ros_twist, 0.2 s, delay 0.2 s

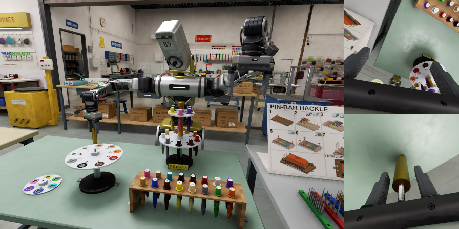R 231 -486 91, 0 0 -100, -37 -93 0, 45. L 490 290 395, 1 0 -100, 23 -97 0, 110. Base. Camera 1170 133 477, -95 -15 -26, -16 99 2

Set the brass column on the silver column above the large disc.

right_twist: {linear: {x: 0.000, y: 0.000, z: 0.000}, angular: {x: 0.00, y: 0.00, z: 0.00}}
right_gripper: {position: 0.019}
left_twist: {linear: {x: 0.000, y: 0.000, z: 0.000}, angular: {x: 0.00, y: 0.00, z: 0.00}}
left_gripper: {position: 0.110}
cmd_vel: {linear: {x: 0.000, y: 0.000}, angular: {z: 0.00}}
